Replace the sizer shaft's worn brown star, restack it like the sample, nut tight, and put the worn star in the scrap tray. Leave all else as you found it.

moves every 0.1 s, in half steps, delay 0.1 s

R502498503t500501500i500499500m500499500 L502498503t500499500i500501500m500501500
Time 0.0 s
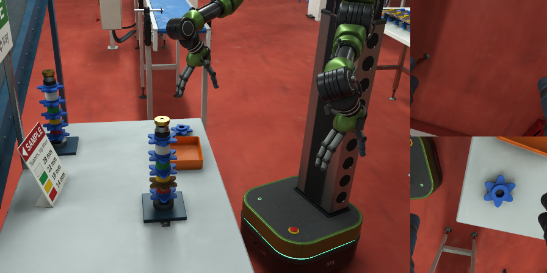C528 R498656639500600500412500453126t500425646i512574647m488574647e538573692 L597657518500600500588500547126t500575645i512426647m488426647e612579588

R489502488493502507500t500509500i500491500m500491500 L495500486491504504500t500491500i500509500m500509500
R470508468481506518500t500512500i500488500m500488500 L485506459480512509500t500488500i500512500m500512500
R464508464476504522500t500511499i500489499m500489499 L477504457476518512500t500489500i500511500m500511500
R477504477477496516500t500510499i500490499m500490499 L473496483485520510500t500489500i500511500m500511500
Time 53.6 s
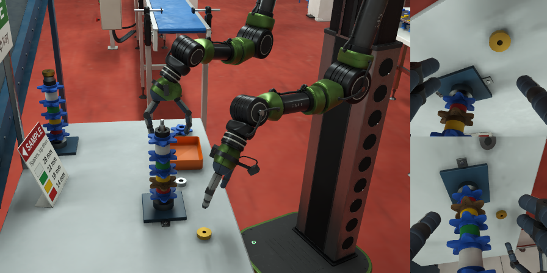C528 R476648546510590458599493509084t500449645i512551647m488550646e544611634 L511670498470594515466504406084t500551645i512450647m488451647e607616555

R477428446473512489500 L527464535522478531500
R493464427484508494500 L523470533518482526500
R505492413 L519476523513484522500
R512514416497502500500 L510484515
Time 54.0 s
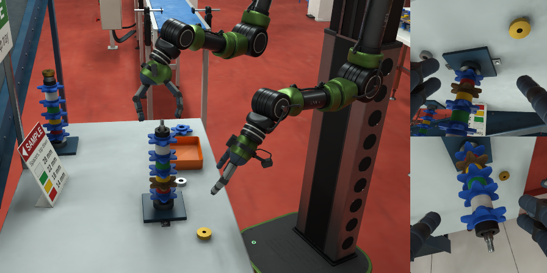C528 R472637537512583445599488503084t500449645i512551647m488550646e540608630 L514664503453586520476510403084t500551645i512450647m488451647e615617559

R515524424 L506492508505496507500
R512530440
R509532457
R506522477
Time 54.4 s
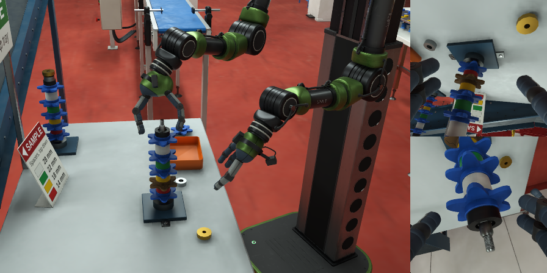C528 R474640523512582444599488503084t500449645i512551647m488550646e537604622 L516662505447582521479512403084t500551645i512450647m488451647e618617562

R503512491
hold
hold
hold
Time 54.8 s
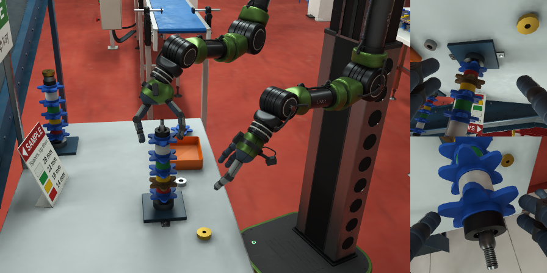C528 R474644519512582444599488503084t500449645i512551647m488550646e537603620 L516662505447582522479512403084t500551645i512450647m488451647e618617562

hold
hold
L501500502
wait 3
Rt500507500i500494500m500493500
Rt500512500i500489500m500488500
Rt500512500i500488500m500488500
Rt500512500i500488500m500488500
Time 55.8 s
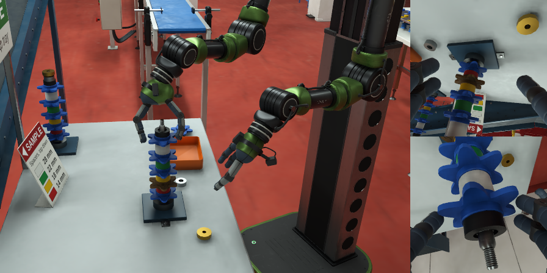C528 R474644519511582444599488503072t500455646i512545647m488544646e537603620 L516663505447582522479512403084t500551645i512450647m488451647e618617562

Rt500512500i500488500m500488500
Rt500512500i500488500m500488500
Rt500501500i500498500m500500499
Rt500507498i500492498m500500499
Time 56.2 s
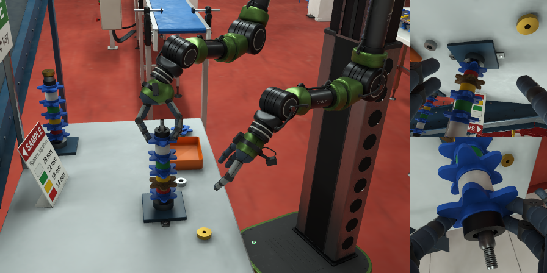C528 R474644519511582444599488503048t500467646i512536647m488530647e537603620 L516663505447582522479512403084t500551645i512450647m488451647e618617562

Rt500513496i500488497m500495498
Rt500515495i500486497m500491498
R502492503t500516495i500482496m500489498
R503482505t500516496i500481496
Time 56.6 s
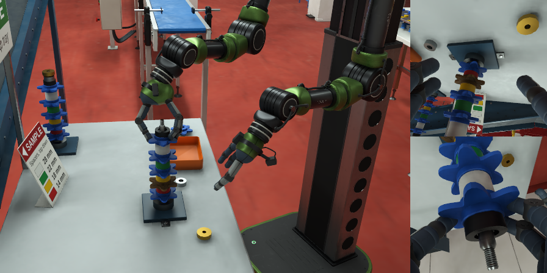C528 R474644519511582444599488503045t500470644i512536647m488528645e537603620 L516663505447582522479512403084t500551645i512450647m488451647e618617562

R503464505
R502442503
R502424503
R502414503
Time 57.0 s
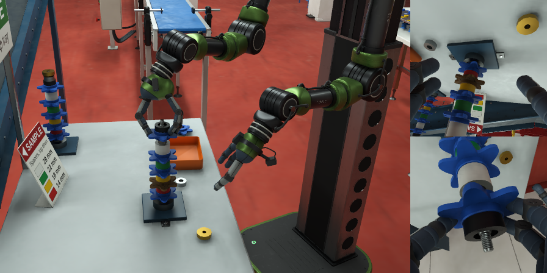C528 R474639519511582444599488503045t500469645i512535647m488527645e537603620 L516663505447582522479512403084t500551645i512450647m488451647e618617562

R502418503
R501430502
R501448502
R501468502
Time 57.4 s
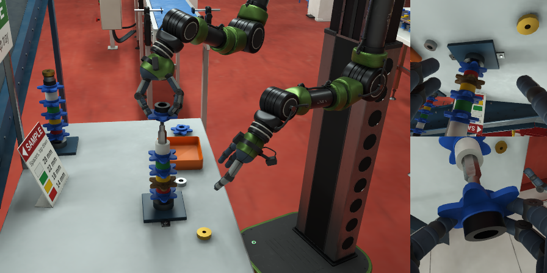C528 R474625520511582444599488503045t500469645i512535647m488527645e535601618 L516663505447582522479512403084t500551645i512450647m488451647e618617562

hold
hold
hold
R489498520500502500500
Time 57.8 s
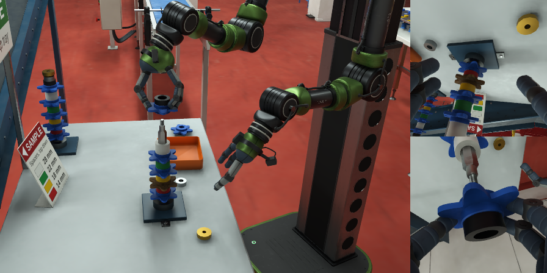C528 R474621519511582444599488503045t500469645i512535647m488527645e535601617 L516663505447582522479512403084t500551645i512450647m488451647e618617562

R475498542500506500500
R456498570500510500500
R442502589500514500500
R435512599500516500500
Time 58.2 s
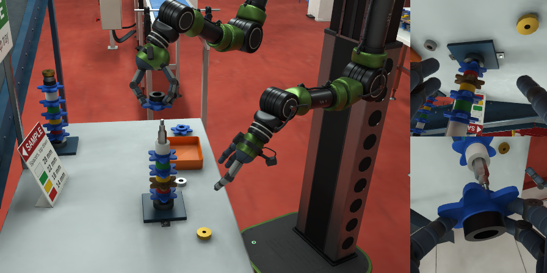C528 R468621529509582444599488498045t500469645i512535647m488527645e534603622 L516663505447582522479512403084t500551645i512450647m488451647e618617562

R434526602500518500500
R438546597500518500500
R444564588500518500500
R452582578500518500500
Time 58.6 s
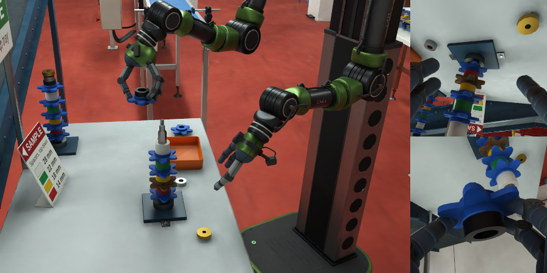C528 R457627544503582443599488488045t500469645i512535647m488527645e533605628 L516663505447582522479512403084t500551645i512450647m488451647e618617562

R458594569501518502500
R463602562501518502500
R465606558501518502500
R465606558500518500500
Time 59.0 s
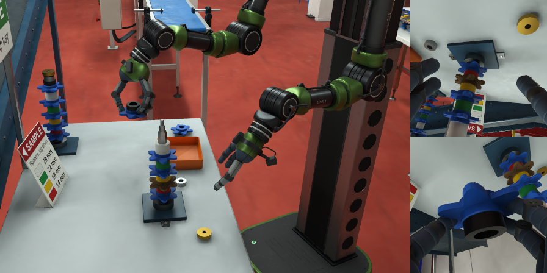C528 R449644556497582443597488478045t500469645i512535647m488527645e536608635 L516663505447582522479512403084t500551645i512450647m488451647e618617562

R465606558500516500500
R465606558500518500500
R466606556498518501500
R467606554500518503500
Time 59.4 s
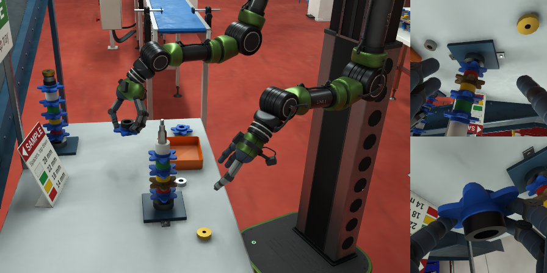C528 R443663566492582444594487467045t500469645i512535647m488527645e536610639 L516663505447582522479512403084t500551645i512450647m488451647e618617562

R471606549501516502500
R479602536
R486596525500506500500
R493586515
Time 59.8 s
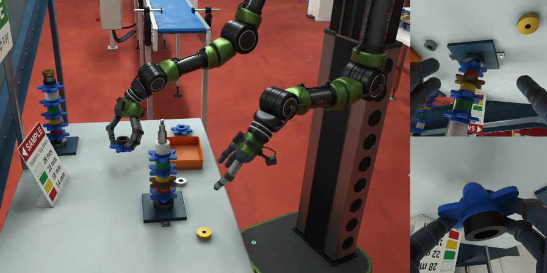C528 R437682574487582445591488460045t500469645i512535647m488527645e533608640 L516663505447582521479512403084t500551645i512450647m488451647e618617562

R499576508
R502560503501502502500
R504542502
R503522500
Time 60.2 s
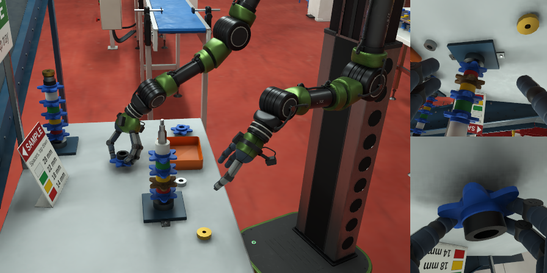C528 R436696575486582445590488459045t500469645i512535647m488527645e526605636 L515663505447582521479512403084t500551645i512450647m488451647e618617562

hold
hold
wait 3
R503498500
R503496500
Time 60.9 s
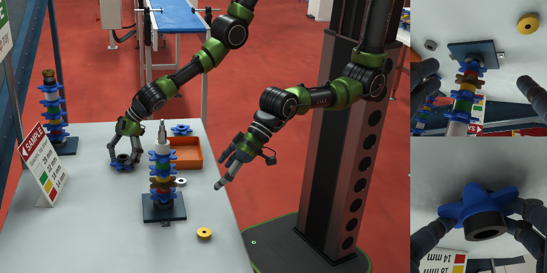C528 R436698575485582445590488458045t500469645i512535647m488527645e524603635 L516663505447582522479512403084t500551645i512450647m488451647e618617562

hold
hold
R503498500
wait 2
Rt500508499i500491499m500496499
Rt500499500i500499500m500499500
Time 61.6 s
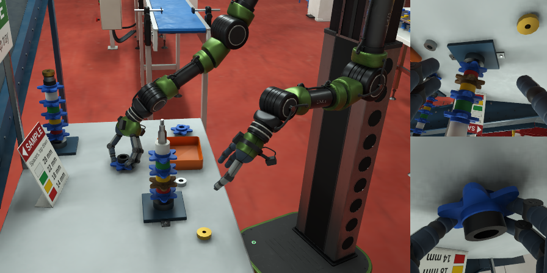C528 R437698575485582445590488458045t500469645i512535647m488527645e524603635 L516663505447582522479512403084t500551645i512450647m488451647e618617562

Rt500499500i500501500m500502500
Rt500498500i500503500m500503500
Rt500497500i500504500m500504500
Rt500492500i500508500m500511501
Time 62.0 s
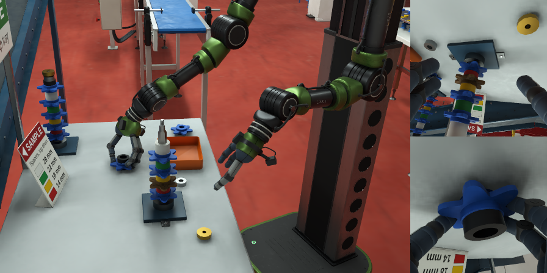C528 R437698575485582445590488458050t500466645i512538647m488529645e524603635 L516663505447582522479512403084t500551645i512450647m488451647e618617562

Rt500484500i500515500m500519501
Rt500485501i500511500m500517501
Rt500490500i500505499
Rt500496500
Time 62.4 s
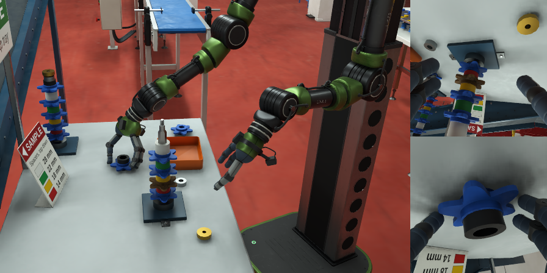C528 R437698575485582445590488458080t500451646i512551647m488547647e524603635 L516663505447582522479512403084t500551645i512450647m488451647e618617562

Ri500499500
Rm500501500
R501488502
R501470502
R501446502
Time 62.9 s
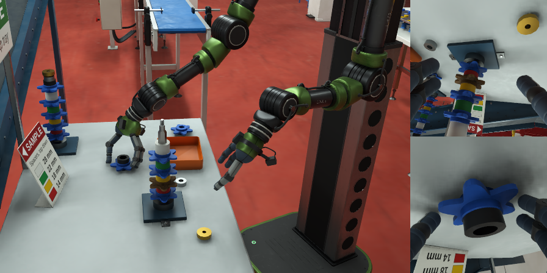C528 R436696575485582445590488458083t500449646i512550647m488549647e525604636 L515663505447582522479512403084t500551645i512450647m488451647e618617562

R501422502
R509400496500496500500
R520388486500494500500
R538390466500486500500
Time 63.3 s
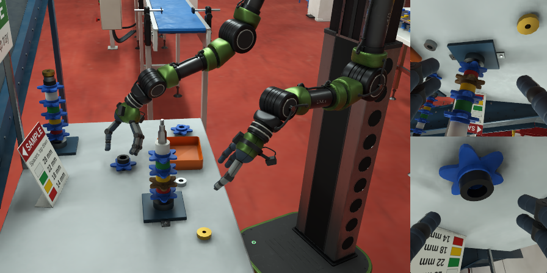C528 R437683574486582445591489459083t500449646i512550647m488549647e531608639 L516663505447582522479512403084t500551645i512450647m488451647e618617562

R557404448499478498500
R571420434499472498500
R578428426499468498500
R579430425500468500500
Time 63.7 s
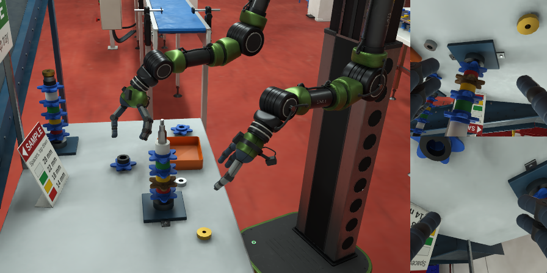C528 R447666565493583444595488471083t500449646i512550647m488549647e538611640 L516663505447582522479512403084t500551645i512450647m488451647e618617562

R579430425498468501500
R581434424498468501500
R580436420499466498500
R571448416499470498500
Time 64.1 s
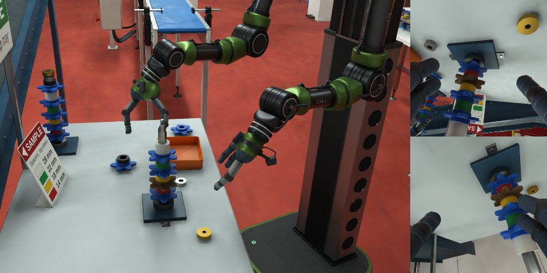C528 R461654551504582444599489490083t500449646i512550647m488549647e542611638 L516663505447582522479512403084t500551645i512450647m488451647e618617562

R557466414499478498500
R543486411
R532504409
R523514414
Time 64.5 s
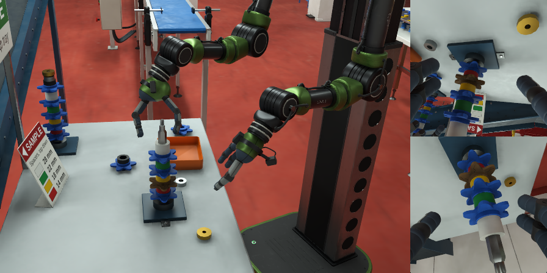C528 R471649535511582444599488502083t500449646i512550647m488549647e541609632 L516663505447582522479512403084t500551645i512450647m488451647e618617562

R515524424
R512528440
R511530456
R508524473
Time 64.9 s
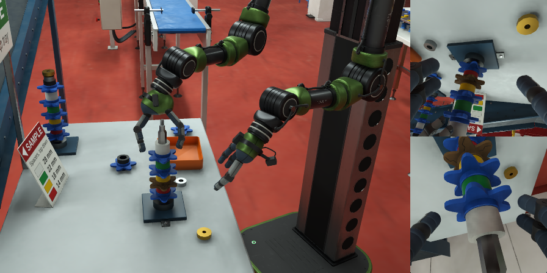C528 R474654522512582444599488503083t500449646i512550647m488549647e538605623 L516663505447582522479512403084t500551645i512450647m488451647e618617562

hold
R500504497
R501500502
hold
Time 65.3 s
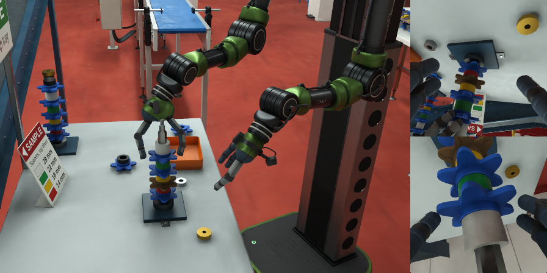C528 R474656519512582444599488503083t500449646i512550647m488549647e537603620 L516663505447582522479512403084t500551645i512450647m488451647e618617562

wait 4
R501500504
hold
hold
R501498502
hold
Rt500504500i500496500m500496500
Rt500512500i500489500m500489500
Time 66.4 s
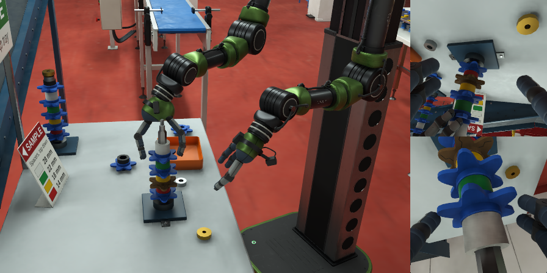C528 R474657519511582444599488503083t500449646i512550647m488549647e537603621 L516663505447582522479512403084t500551645i512450647m488451647e618617562

Rt500512500i500489500m500489500
Rt500512500i500488500m500488500
Rt500512500i500488500m500488500
Rt500512500i500488500m500488500
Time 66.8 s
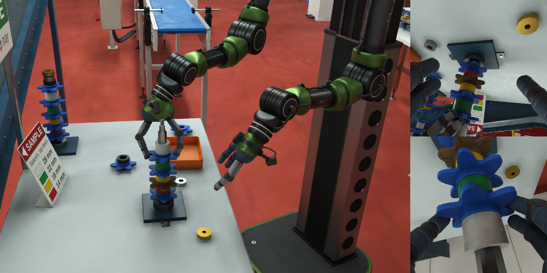C528 R474657519511582444599488503060t500461646i512538647m488538647e537603620 L516663505447582522479512403084t500551645i512450647m488451647e618617562

Rt500501500i500499500m500500499
Rt500505499i500494499m500498499
Rt500511496i500488497m500495498
Rt500516495i500485496m500490497
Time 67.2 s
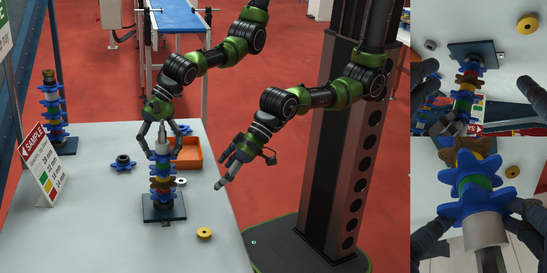C528 R474657519512582444599488503049t500467646i512535647m488530646e537603620 L516663505447582522479512403084t500551645i512450647m488451647e618617562

R501496502m500492498
R502484503t500517496i500482496m500492498
R502466503m500492499
R502440503
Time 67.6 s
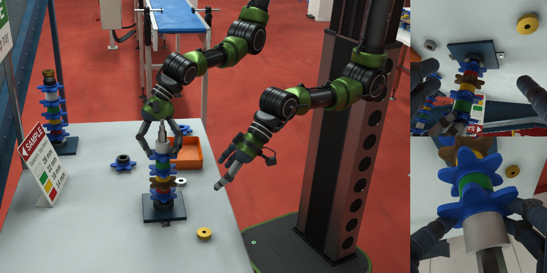C528 R474655519512582444599488502045t500469645i512535647m488526645e537603620 L516663505447582522479512403084t500551645i512450647m488451647e618617562

R502416503
R502398503
R502392503
R502394503
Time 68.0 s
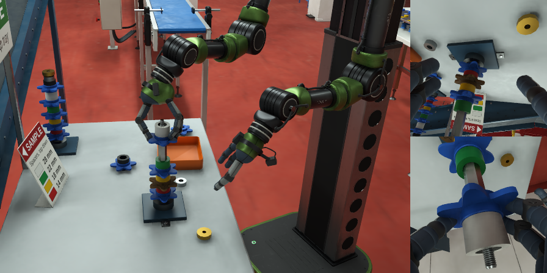C528 R474639519511582444599488502045t500469645i512535647m488526646e537603620 L516663505447582522479512403084t500551645i512450647m488451647e618617562

R502402503
R501416502
R500432503
R500456503
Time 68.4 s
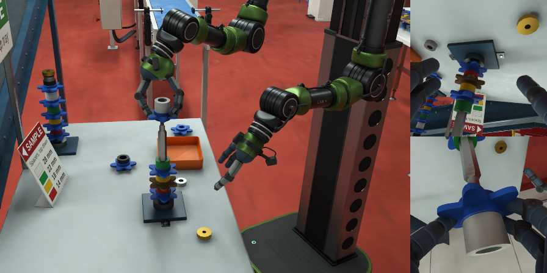C528 R475625520511582444599488502045t500469645i512535647m488526646e536602618 L516663505447582522479512403084t500551645i512450647m488451647e618617562

hold
hold
hold
hold
R493498522500502500500
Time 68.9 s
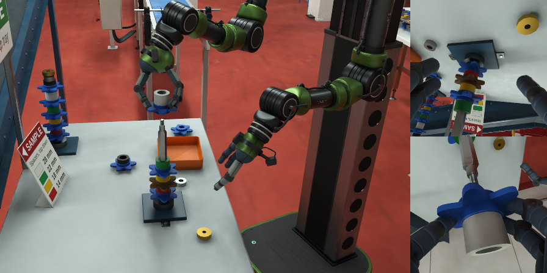C528 R474621520511582444599488503045t500469645i512535647m488526646e535601617 L516663505447582522479512403084t500551645i512450647m488451647e618617562

R482498547500504500500
R468500581500508500500
R458502605500512500500
R453512618500514500500
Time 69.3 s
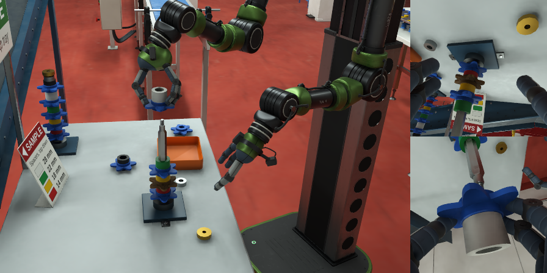C528 R471621528510582444599488499045t500469645i512535647m488526646e535604623 L516663504447582522479512403084t500551645i512450647m488451647e618617562

R453522621500516500500
R454538615500516500500
R455552610500516500500
R459568602501516502500
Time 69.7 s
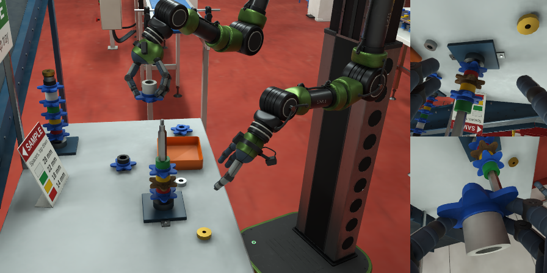C528 R463625547505582443599488491045t500469645i512535647m488526646e537608632 L516663505447582522479512403084t500551645i512450647m488451647e618617562

R461580598501516502500
R465586593500516500500
R464588591500514500500
R465590590500514500500
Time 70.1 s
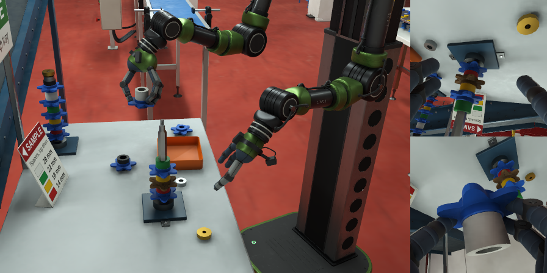C528 R454640566499582443597488481045t500469645i512535647m488526646e542612643 L516663505447582522479512403084t500551645i512450647m488451647e618617562

R464590591501516502500
R465590590501516502500
R465588590501516502500
R465588590500516500500
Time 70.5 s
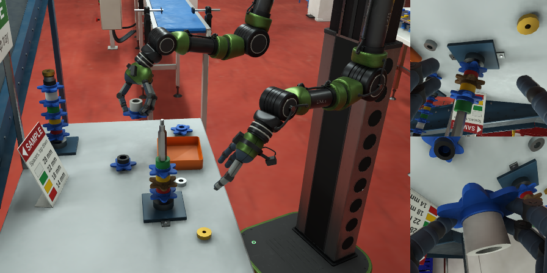C528 R448654580494582443595488473045t500469645i512535647m488526646e544614648 L516663505447582522479512403084t500551645i512450647m488451647e618617562

R465588590500516500500
R466592587500516500500
R468592583501514502500
R475594566501512502500t500515497m500491498
